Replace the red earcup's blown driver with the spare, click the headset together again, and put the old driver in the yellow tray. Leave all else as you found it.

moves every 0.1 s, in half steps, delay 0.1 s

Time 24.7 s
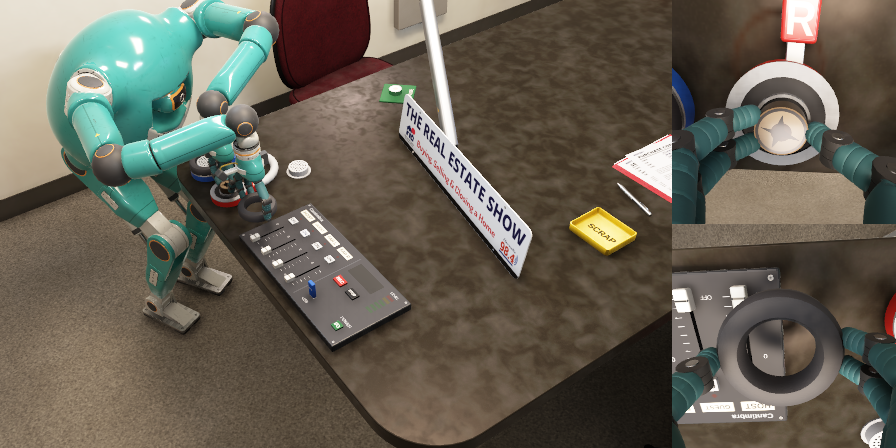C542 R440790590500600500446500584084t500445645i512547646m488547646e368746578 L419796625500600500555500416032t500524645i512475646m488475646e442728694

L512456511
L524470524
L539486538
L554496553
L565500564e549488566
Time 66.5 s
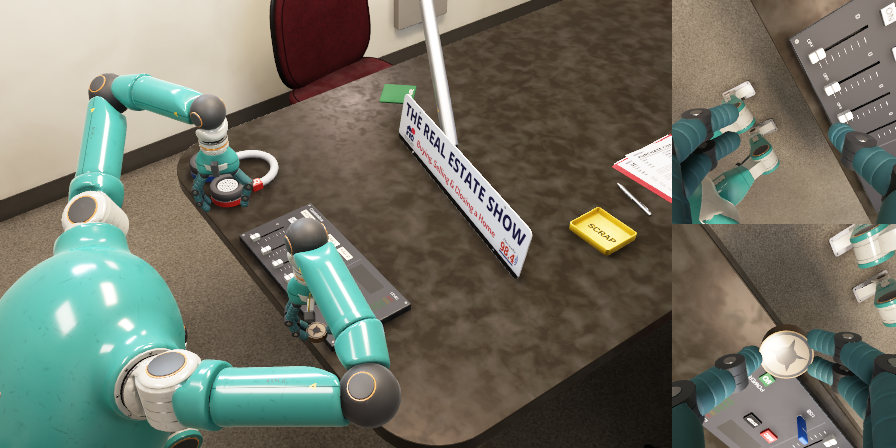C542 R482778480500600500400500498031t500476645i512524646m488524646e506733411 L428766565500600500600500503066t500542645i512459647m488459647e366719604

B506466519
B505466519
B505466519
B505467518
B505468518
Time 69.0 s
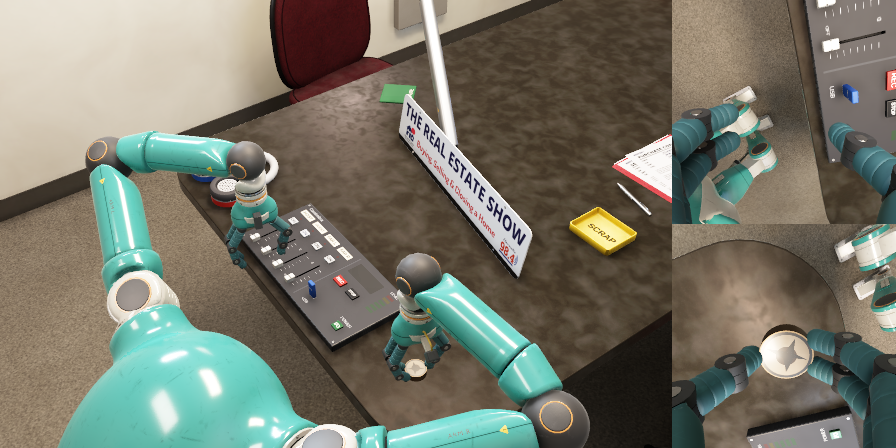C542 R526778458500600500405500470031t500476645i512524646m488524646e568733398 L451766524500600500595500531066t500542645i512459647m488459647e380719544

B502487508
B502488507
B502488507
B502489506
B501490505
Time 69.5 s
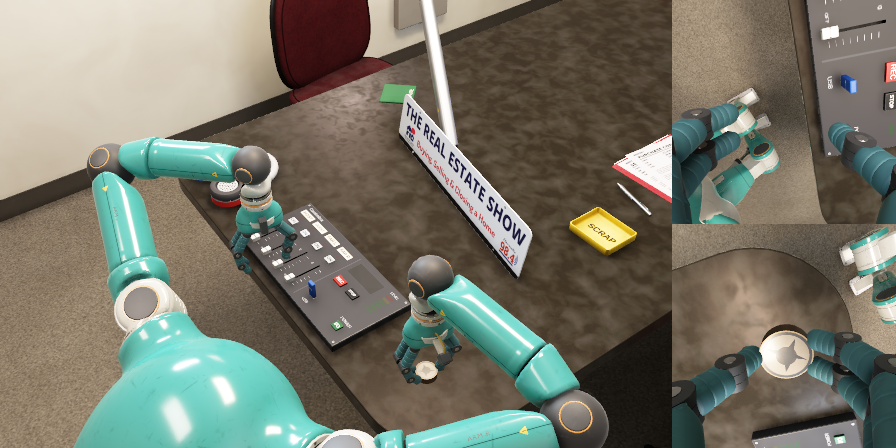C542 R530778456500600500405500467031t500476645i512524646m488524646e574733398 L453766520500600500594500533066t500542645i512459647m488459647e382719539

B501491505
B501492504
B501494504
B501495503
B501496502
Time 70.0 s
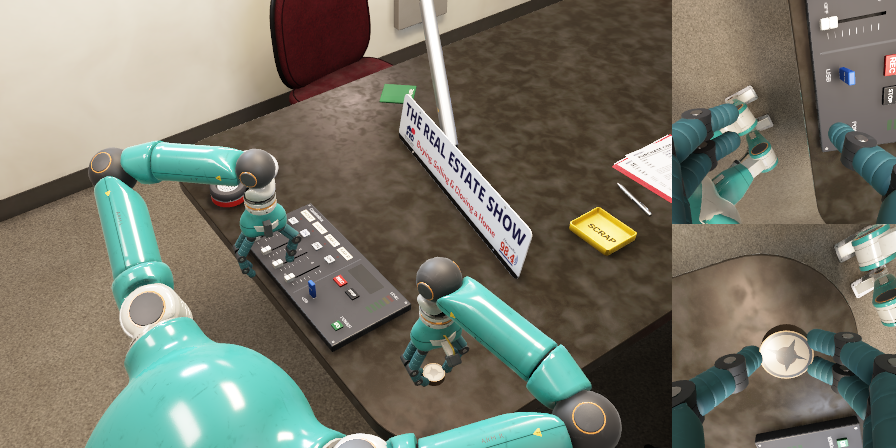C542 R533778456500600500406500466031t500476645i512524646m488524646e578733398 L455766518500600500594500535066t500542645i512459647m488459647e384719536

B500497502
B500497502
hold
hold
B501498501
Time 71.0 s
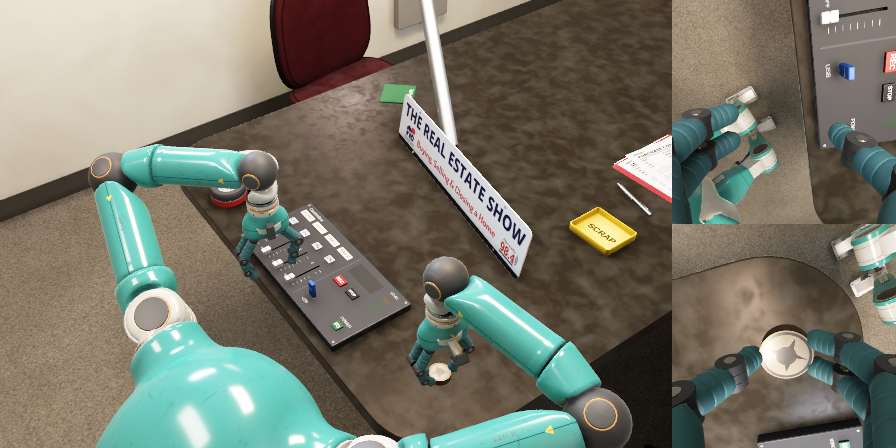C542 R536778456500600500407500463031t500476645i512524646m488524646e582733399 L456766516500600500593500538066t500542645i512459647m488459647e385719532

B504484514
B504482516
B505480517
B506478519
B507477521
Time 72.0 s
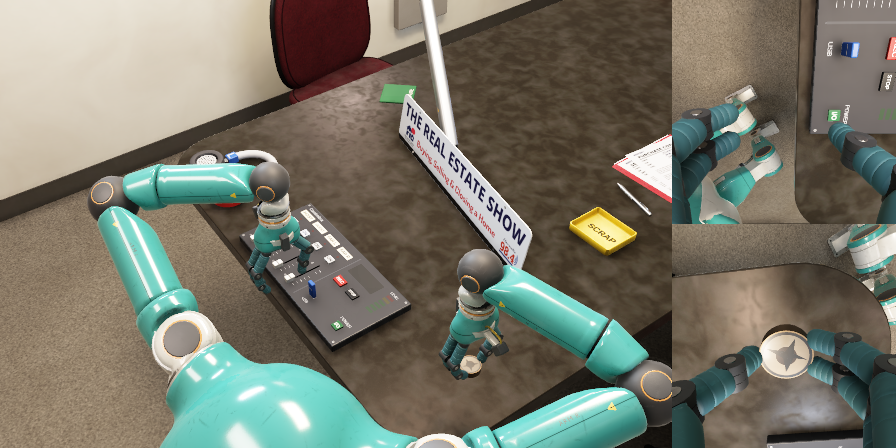C542 R551778460500600500414500449031t500476645i512524646m488524646e606733412 L463766507500600500586500552066t500542645i512459647m488459647e390719511

B509467529
B509466530
B510465531
B510464532
B511463533
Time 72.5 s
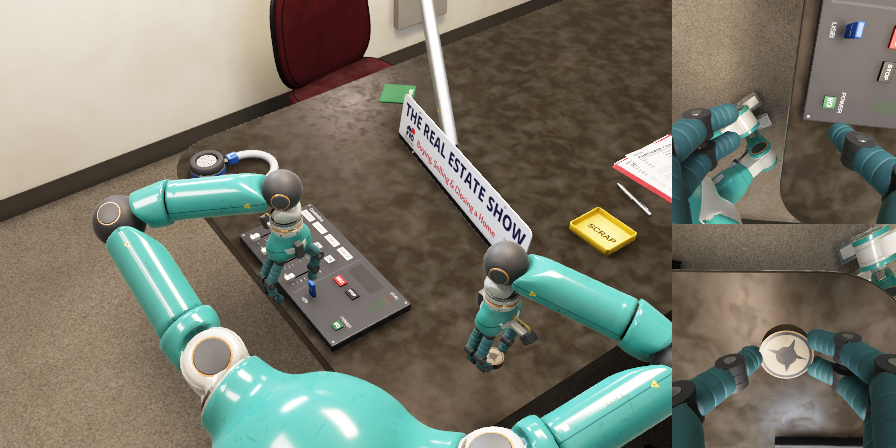C542 R562778465500600500421500439031t500476645i512524646m488524646e622733423 L469766501500600500579500561066t500542645i512459647m488459647e396719496

B511462534
B511462534
B511462534
B511461535
B511461535
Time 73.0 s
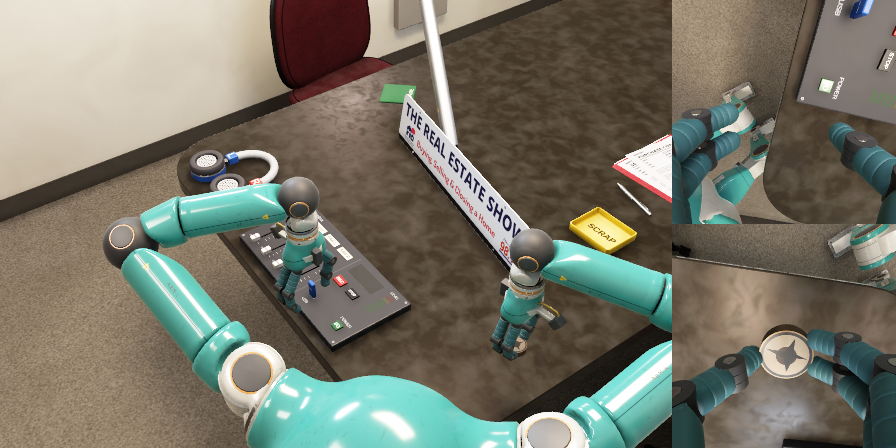C542 R574778472500600500429500429031t500476645i512524646m488524646e639733438 L476766496500600500570500571066t500542645i512459647m488459647e405719481

B511461535
B511460535
B511460535
B511461535
B511462534
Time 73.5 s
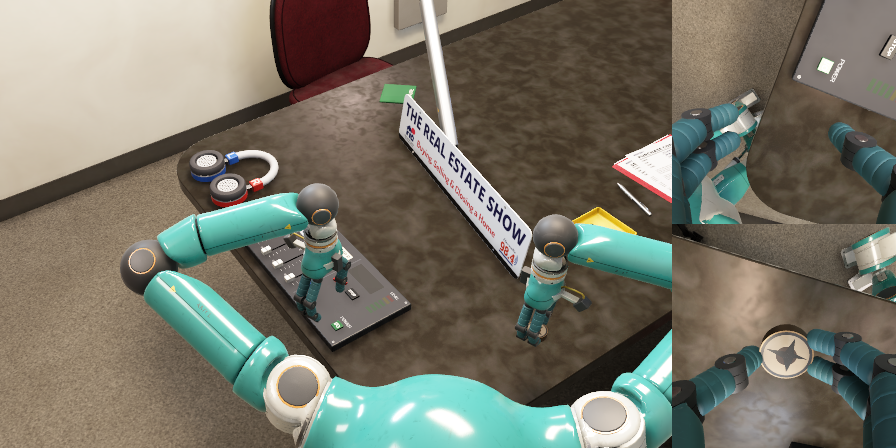C542 R586778481500600500441500420031t500476645i512524646m488524646e654733456 L486766490500600500559500581066t500542645i512459647m488459647e416719467

B511463534
B511463533
B511464532
B510464532
B509466531
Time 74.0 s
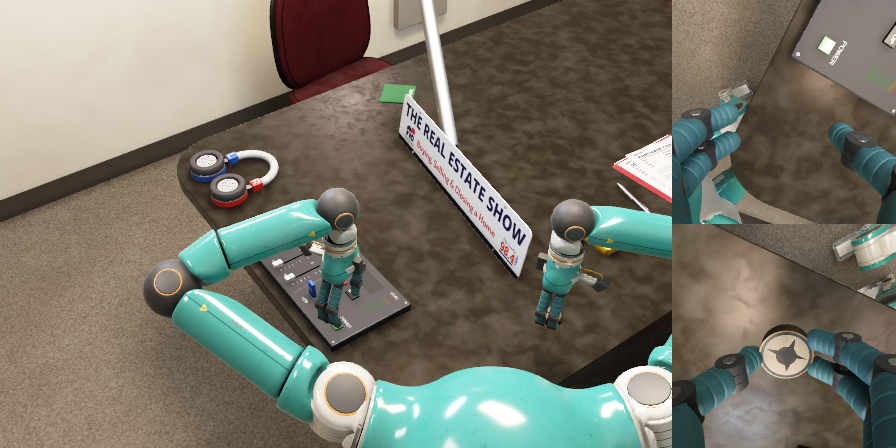C542 R594778490500600500450500413031t500476645i512524646m488524646e665733474 L493766487500600500549500587066t500542645i512459647m488459647e428719455

B509467530
B509468528
B509469527
B508471526
B507473524
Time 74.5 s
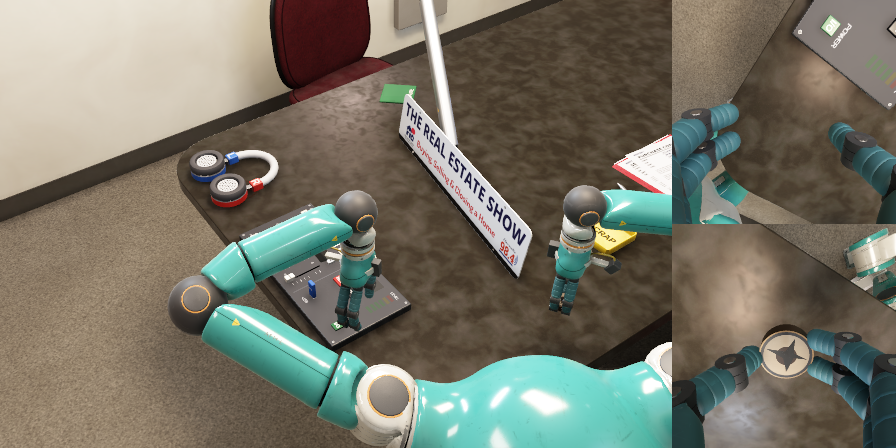C542 R600778498500600500460500408031t500476645i512524646m488524646e673733491 L501766485500600500540500592066t500542645i512459647m488459647e439719446

B507475523
B507476521
B506478519
B505480518
B505482516
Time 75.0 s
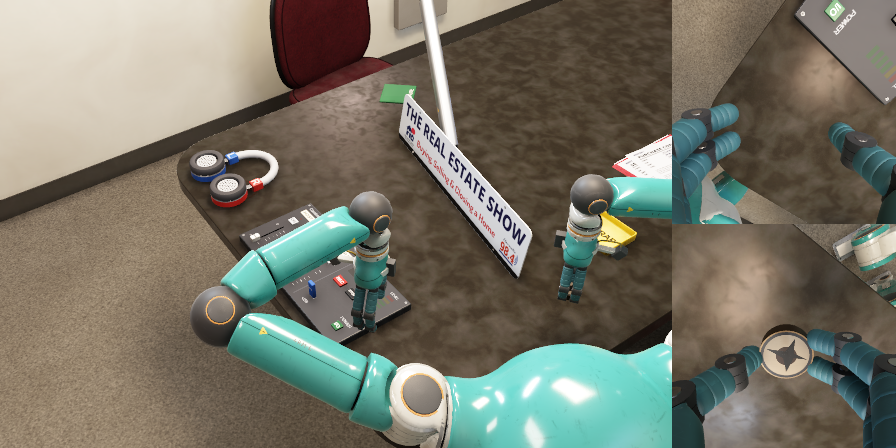C542 R605778505500600500467500406031t500476645i512524646m488524646e677733503 L506766484500600500532500595066t500542645i512459647m488459647e448719440

B504484514
B504486512
B503488511
B502491509
B502493506
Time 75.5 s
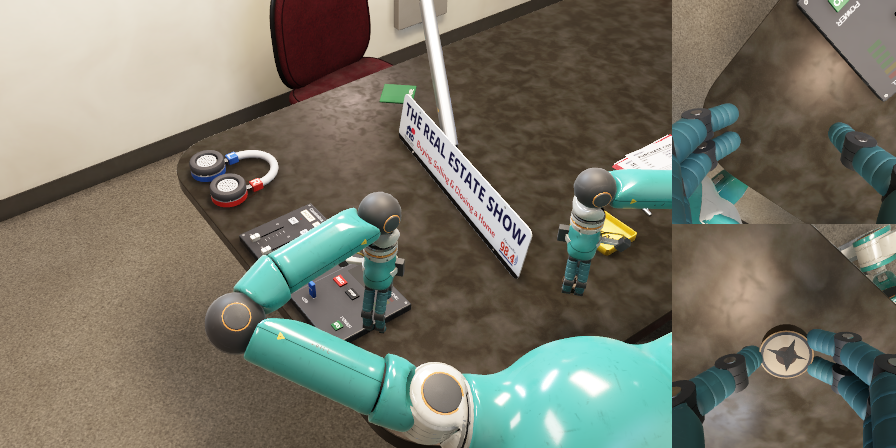C542 R607778509500600500472500404031t500476645i512524646m488524646e679733511 L510766484500600500528500596066t500542645i512459647m488459647e453719437

B501495504
B501497503
hold
hold
hold
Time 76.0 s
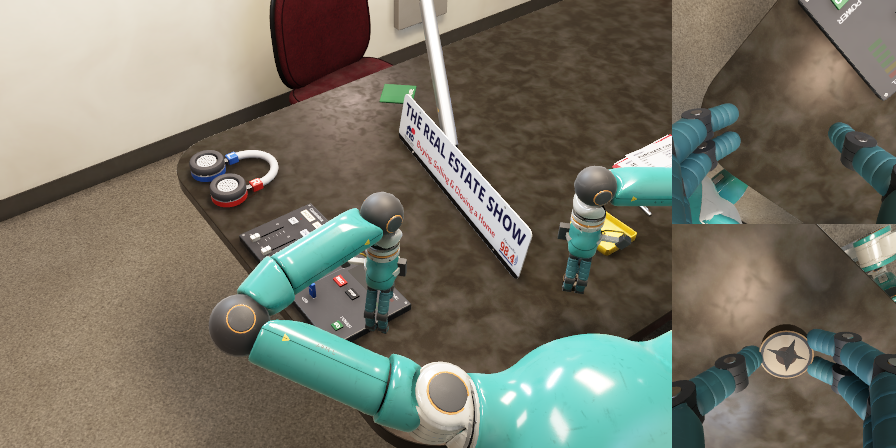C542 R607778510500600500472500404031t500476645i512524646m488524646e680733512 L510766484500600500527500596066t500542645i512459647m488459647e454719436

hold
R508502514500496500500
R515504533500492500500
R527506556500488500500
R538508573500484500500
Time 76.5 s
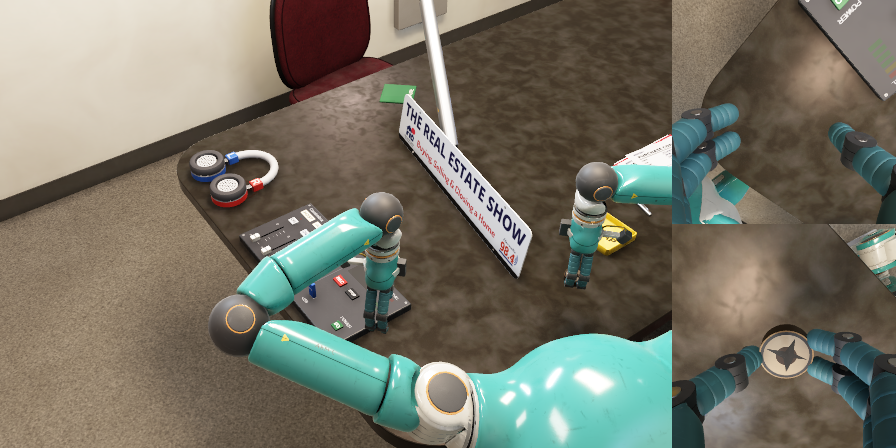C542 R611779519500600500480500402031t500476645i512524646m488524646e683735511 L510766484500600500527500596066t500542645i512459647m488459647e454719436

R543510584500482500500
R545510590500480500500
R546510591502478499500
R546510591502478499500
R546510591502478499500
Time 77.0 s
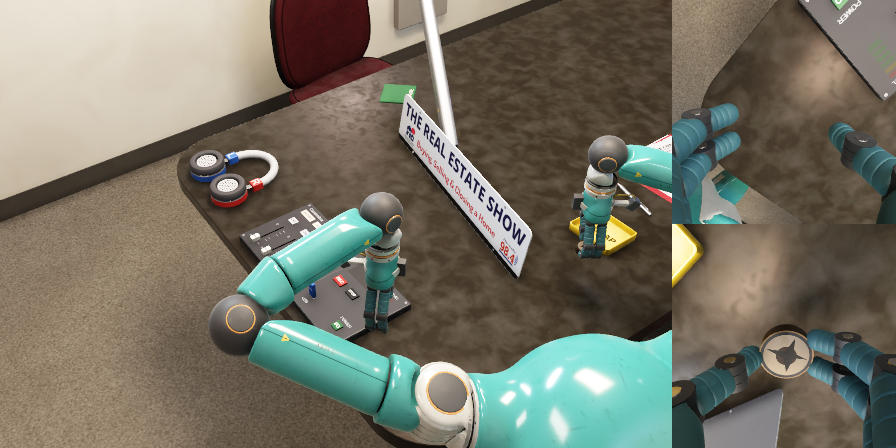C542 R623782541500600499497499400031t500476645i512524646m488524646e688739508 L510766484500600500527500596066t500542645i512459647m488459647e454719436

R546510591502478499500
R545510590502478499500e489504511
R543512590500478500500e483504511
R542514587502480499500e476506516
R538520582502484499500e473506518
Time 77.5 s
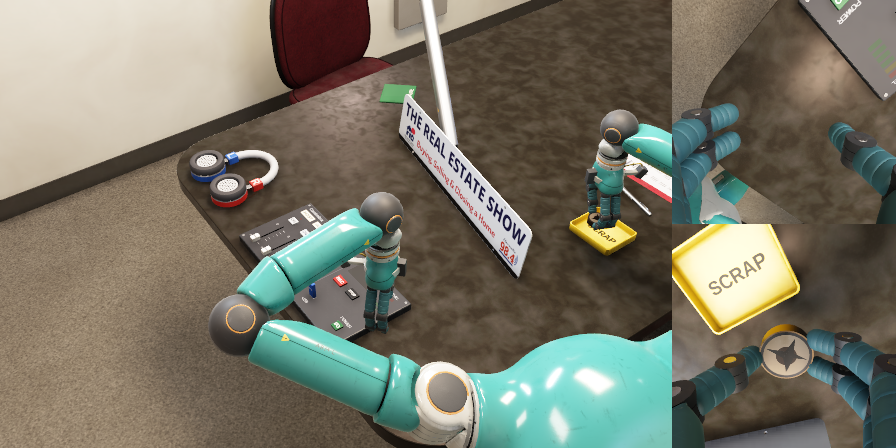C542 R637786568500600499518499402031t500476645i512524646m488524646e684741511 L510766484500600500527500596066t500542645i512459647m488459647e454720436

R532522569502490499500e474508515
R524520553
R517518536
R509514522
R503506512
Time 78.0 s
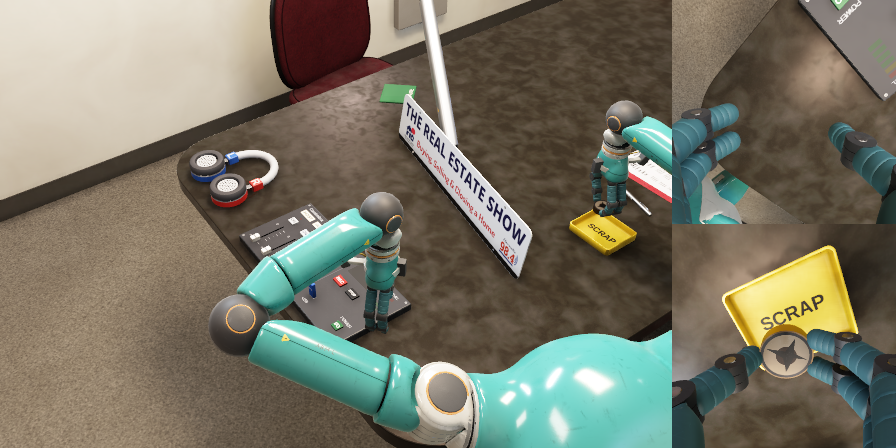C542 R643790579500600499521499402031t500476645i512524646m488524646e678743515 L510766484500600500527500596066t500542645i512459647m488459647e454720436

hold
R500500500
hold
R501502497
R506512493
R511524489
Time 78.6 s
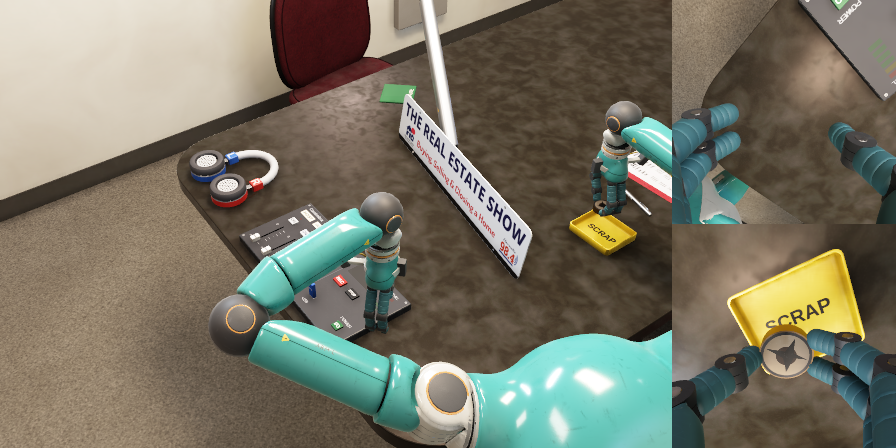C542 R643791579501600500521500402031t500476645i512524646m488524646e679743514 L510766484500600500527500596066t500542645i512459647m488459647e454720436

R513540484
R513550484
R511548489
R503540497
R500530500
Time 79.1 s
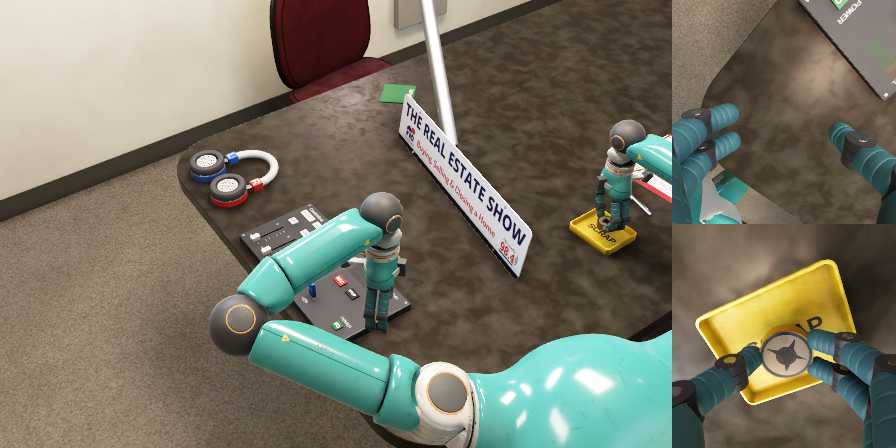C542 R646802576501600500521500402031t500476645i512524646m488524646e684748512 L510766484500600500527500596066t500542645i512459647m488459647e454720436

R500520500
R500508500
R500502500
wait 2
R500502500t500508498i500493498m500493499
Rt500501500i500499500m500499500
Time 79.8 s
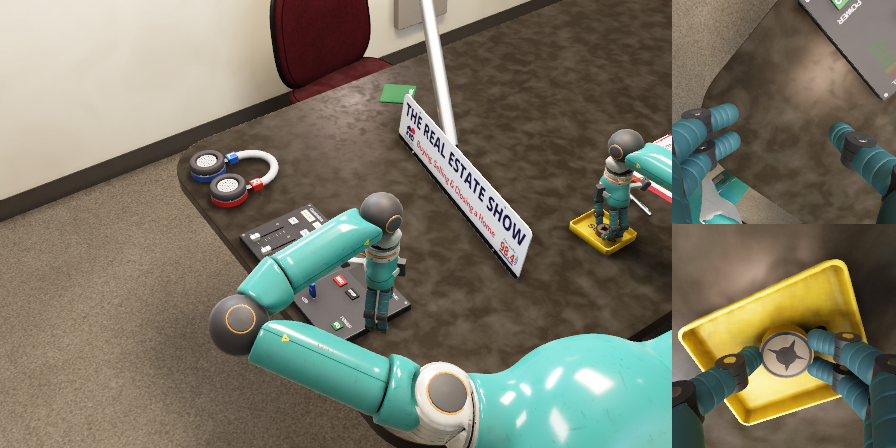C542 R646806576501600500521500402031t500476645i512524646m488524646e684749512 L510766484500600500527500596066t500542645i512459647m488459647e454720436

Rt500499500i500501500m500502500
R500498500t500498500i500503500m500503500
R500484500t500497500i500504500m500504500
R500464500t500491500i500508500m500508500
R500442500t500486500i500512500m500512500
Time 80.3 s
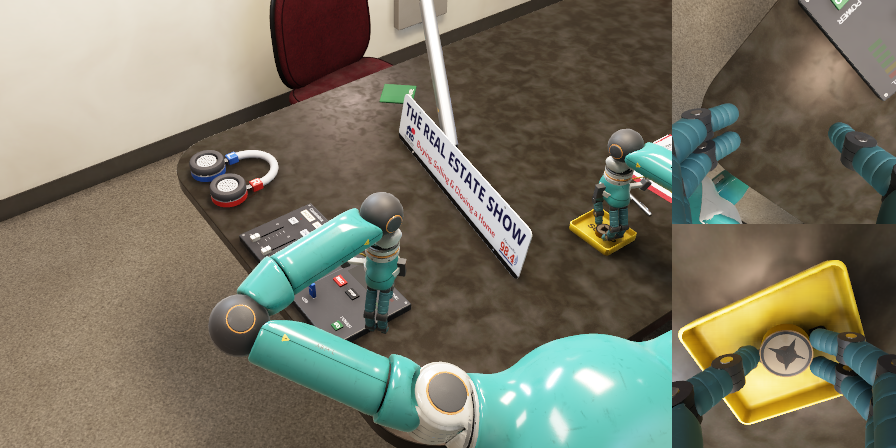C542 R646804576501600500521500402039t500472645i512528646m488528646e684748512 L510766484500600500527500596066t500542645i512459647m488459647e454720436

R501426497
R503420492i500507500
R505420485
R507428465
R510442446
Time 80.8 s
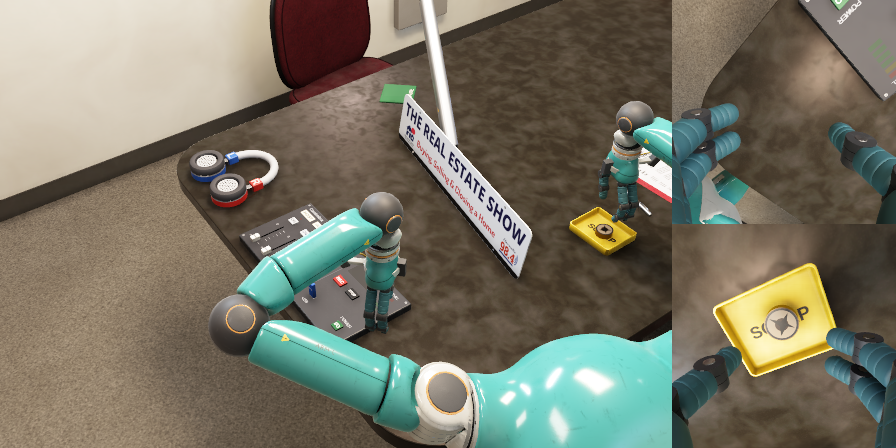C542 R647784573500600500521500402063t500459645i512539646m488539646e685739510 L510766484500600500527500596066t500542645i512459647m488459647e454720436

R515464442
R514484445
R509496458
R506500474
R504500488
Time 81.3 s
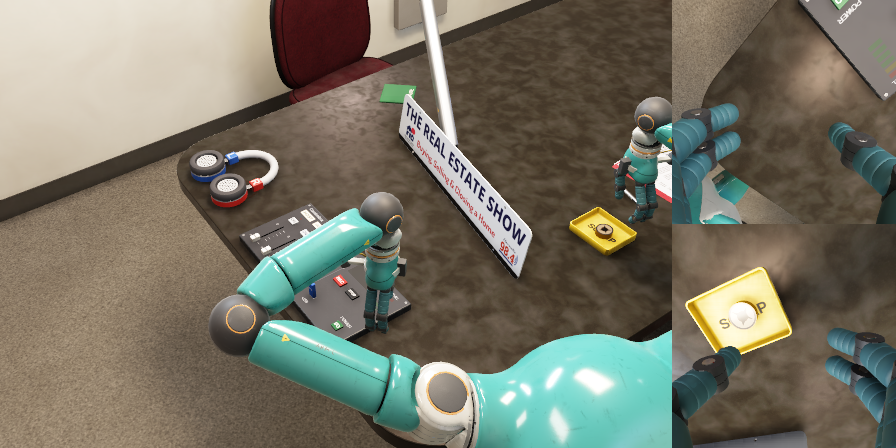C542 R650777560500600500521500402063t500459645i512540646m488539646e695737503 L510766484500600500527500596066t500542645i512459647m488459647e454720436

R500500496
hold
hold
hold
hold
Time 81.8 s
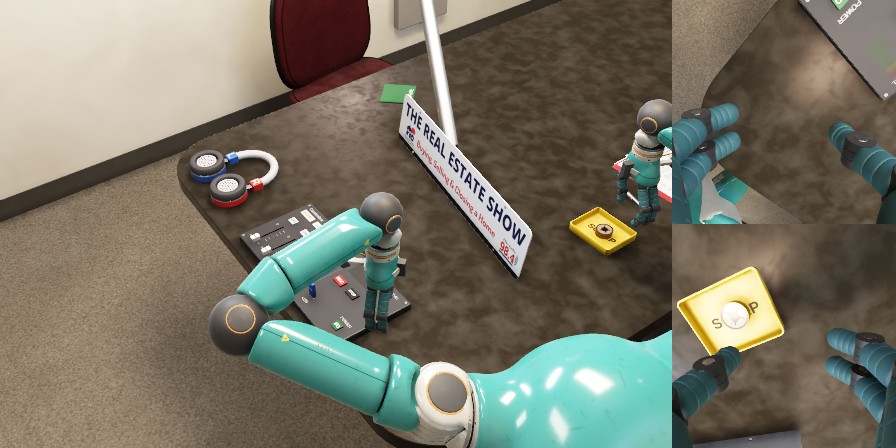C542 R650777558500600500521500402063t500459645i512540646m488539646e695737502 L510766484500600500527500596066t500542645i512459647m488459647e454720436

hold
hold
hold
hold
hold
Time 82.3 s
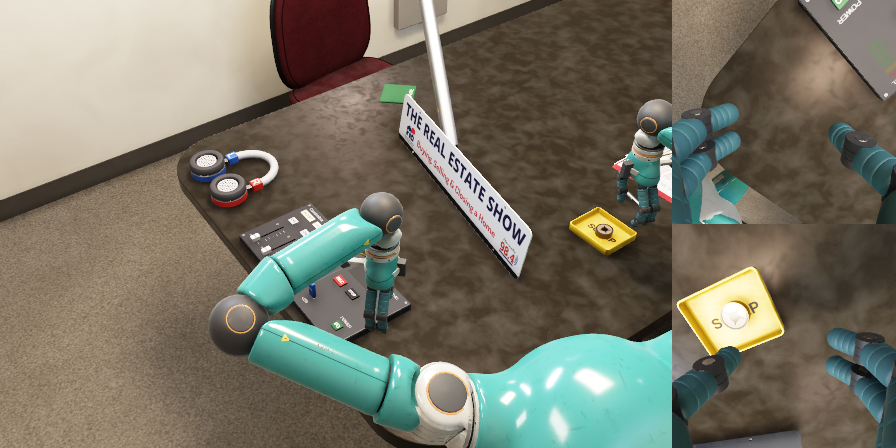C542 R650777558500600500521500402063t500459645i512540646m488539646e695737502 L510766484500600500527500596066t500542645i512459647m488459647e454720436

done
